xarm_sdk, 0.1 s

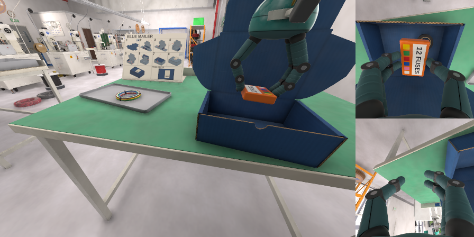R 431 -260 163, 41 -11 -91, 16 99 -5, 40, tips 0 -29 145, 12 28 146, -12 28 146. L 496 -10 130, 0 0 -100, -7 100 0, 50, tips 0 32 146, 12 -36 147, -12 -36 146. Base. Head 25 32. Camera 188 38 208, 77 36 -53, 42 -91 0
right.set_servo_cartesian([431.2, -259.7, 163.3, -177.0, 24.8, 172.0])
right.set_gripper_position(267)
right.move_thumb(0.0, -29.1, 145.4)
right.move_index(11.5, 27.7, 146.4)
right.move_middle(-11.5, 27.7, 146.5)
left.set_servo_cartesian([496.3, -10.3, 129.8, 179.9, 0.1, -176.2])
left.set_gripper_position(338)
left.move_thumb(0.0, 31.7, 145.6)
left.move_index(11.5, -35.5, 146.7)
left.move_middle(-11.5, -35.5, 146.5)
base.move(0.0, 0.0, 0.0)
head.move(24.9, 31.9)

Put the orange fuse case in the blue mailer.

right.set_servo_cartesian([431.1, -259.8, 163.2, -177.1, 24.8, 172.0])
right.set_gripper_position(266)
right.move_thumb(0.0, -29.2, 145.4)
right.move_index(11.5, 27.2, 146.2)
right.move_middle(-11.5, 26.9, 146.4)
left.set_servo_cartesian([504.4, -46.3, 125.4, 180.4, 0.2, -174.9])
left.set_gripper_position(240)
left.move_thumb(0.0, 21.3, 143.2)
left.move_index(11.5, -25.6, 145.4)
left.move_middle(-11.5, -27.2, 145.4)
base.move(0.0, -0.2, 0.0)
head.move(24.8, 32.0)
